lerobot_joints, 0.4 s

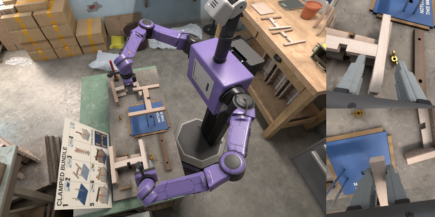R joints 106 41 85 99 65 115 30, 503 -150 227, 0 0 -100, -17 -98 0, 21. L joints 94 54 73 68 119 93 -123, 570 268 137, -10 -74 -67, -99 12 1, 50. Torso joints 748. Base. Camera 567 557 1042, -19 -52 -83, -93 38 -2
{"right_j1.pos": 106.3, "right_j2.pos": 41.3, "right_j3.pos": 84.8, "right_j4.pos": 98.8, "right_j5.pos": 65.0, "right_j6.pos": 114.6, "right_j7.pos": 29.5, "right_grip.pos": 23, "left_j1.pos": 93.6, "left_j2.pos": 54.0, "left_j3.pos": 72.5, "left_j4.pos": 67.7, "left_j5.pos": 119.0, "left_j6.pos": 92.9, "left_j7.pos": -123.2, "left_grip.pos": 54, "t1.pos": 748.4, "forward.pos": 0.0, "left.pos": 0.0, "turn_left.pos": 0.0}

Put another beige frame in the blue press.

{"right_j1.pos": 104.1, "right_j2.pos": 41.9, "right_j3.pos": 84.5, "right_j4.pos": 100.1, "right_j5.pos": 64.3, "right_j6.pos": 112.2, "right_j7.pos": 31.6, "right_grip.pos": 0, "left_j1.pos": 90.0, "left_j2.pos": 53.2, "left_j3.pos": 72.5, "left_j4.pos": 67.1, "left_j5.pos": 120.3, "left_j6.pos": 89.7, "left_j7.pos": -125.0, "left_grip.pos": 54, "t1.pos": 748.4, "forward.pos": 0.0, "left.pos": 0.0, "turn_left.pos": 0.0}
